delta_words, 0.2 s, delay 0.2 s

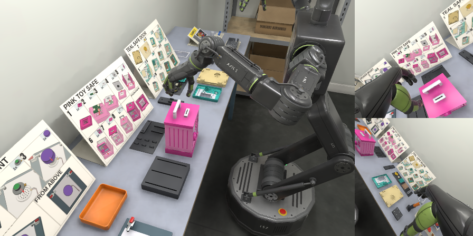R 385 496 1470, -1 100 0, -100 -1 -7, 96, tips 15 -12 123, 21 106 124, 4 106 125, -13 107 122, -28 104 102. L 5 588 852, 0 100 -1, 98 -1 -22, 46, tips 15 -16 125, 24 -77 126, 6 -77 125, -10 -40 66, -21 -39 60. Base. Camera 880, 0 64 77, 100 1 0

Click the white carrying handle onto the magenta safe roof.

done
